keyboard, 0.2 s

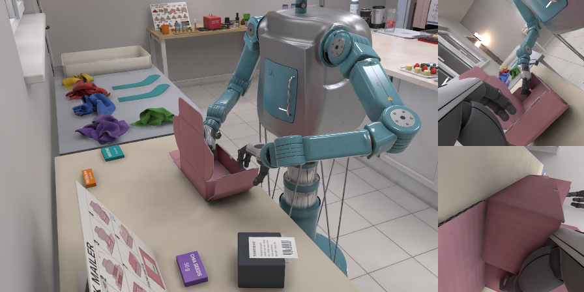R -121 682 1289, -76 54 -37, 43 -1 -90, 0, tips 11 37 124, 23 49 124, 5 50 124. L 71 558 962, -26 92 29, 40 38 -83, 52, tips 15 -14 124, 21 -80 125, 4 -81 125. Base. Camera 718, -1 44 90, 100 3 0

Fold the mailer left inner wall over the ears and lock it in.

-
